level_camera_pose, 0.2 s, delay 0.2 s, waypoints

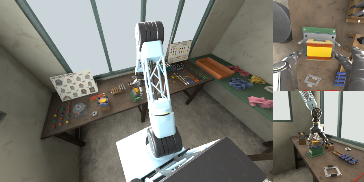R 28 823 720, -1 100 1, -38 -2 93, 113, tips 0 -71 177, 30 106 170, 0 66 178, -30 107 170. Camera 925, 0 76 65, 100 0 0
R507706430499600501462498593113t500500500i500500500m500500500r500500500

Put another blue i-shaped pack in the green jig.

R507698432500600501463499593121t500495500i500517487m500501500r500517487
